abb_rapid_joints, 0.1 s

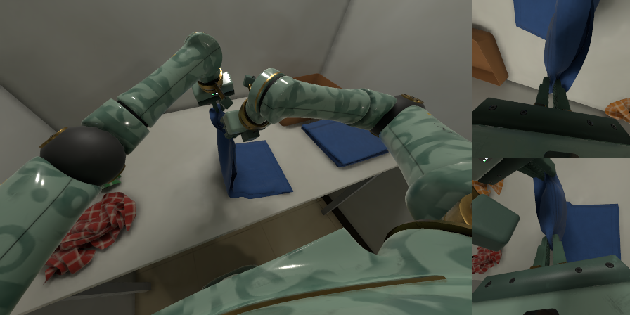R joints 78 47 -69 131 87 -102 107, 472 -134 223, 52 21 -83, 12 -98 -18, 8. L joints 88 -16 -64 47 83 -98 -96, 609 -136 228, 35 -21 -91, 8 98 -20, 10. Torso joints 319. Base. Head -20 52. Camera 144 -27 548, 58 -21 -78, -34 -94 0
T_ROB_R: MoveAbsJ [78.4,46.9,-68.9,131.2,87.1,-102.4,107.0], vmax, fine, tool0;
T_ROB_R: g_MoveTo 8.0;
T_ROB_L: MoveAbsJ [88.2,-15.6,-63.9,47.0,82.7,-98.4,-95.6], vmax, fine, tool0;
T_ROB_L: g_MoveTo 9.7;
Set_torso [318.9];
Set_base [0.0,0.0,0.0];
Set_head [-20.2,51.6];

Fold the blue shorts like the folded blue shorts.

T_ROB_R: MoveAbsJ [78.4,46.8,-69.0,131.2,87.0,-102.4,107.1], vmax, fine, tool0;
T_ROB_R: g_MoveTo 8.1;
T_ROB_L: MoveAbsJ [88.2,-15.5,-63.9,47.1,82.7,-98.4,-95.6], vmax, fine, tool0;
T_ROB_L: g_MoveTo 5.8;
